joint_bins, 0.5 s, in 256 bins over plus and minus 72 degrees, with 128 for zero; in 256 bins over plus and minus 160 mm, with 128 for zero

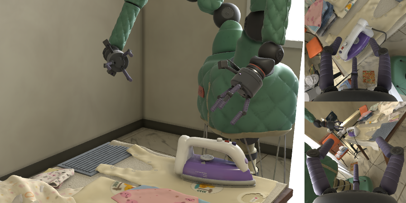R joints 17 46 21 87 60 78 26, 499 -34 230, -9 99 -7, 100 9 2, 102. L joints 74 -7 35 129 125 42 1, 277 501 192, 70 27 -66, 36 -93 1, 73. Torso joints 264. Camera 740 1792 585, -18 -95 -26, -98 19 1

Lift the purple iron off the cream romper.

128 128 128 128 128 128 128 255 113 124 136 118 163 105 103 182 128
